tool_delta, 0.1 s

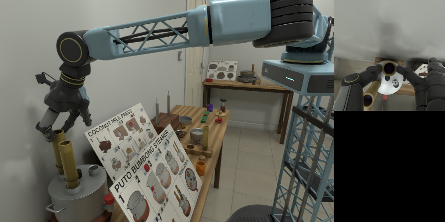R -335 267 574, -44 88 15, 30 -1 95, 33, tips 0 -30 175, 30 108 171, 0 27 178, -30 107 171. Base. Camera 605, 0 34 94, 100 1 0

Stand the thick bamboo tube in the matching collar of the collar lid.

R499500502500500500501t500499500i500501499m500500500r500500500 B500500500
